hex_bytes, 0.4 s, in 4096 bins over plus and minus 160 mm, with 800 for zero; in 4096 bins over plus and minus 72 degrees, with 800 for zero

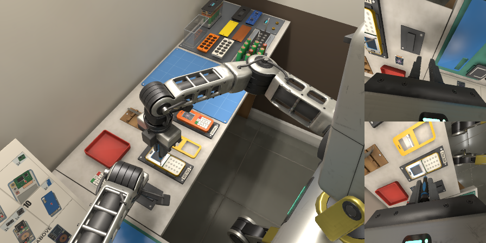R -41 652 403, 1 100 0, 75 0 -67, 16. L -118 698 273, -10 98 18, -47 11 -87, 20. Base. Camera 759, 2 79 61, 100 -3 0

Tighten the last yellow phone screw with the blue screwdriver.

7F97FE7BE80680249EFFF800800800800800800D04800800800
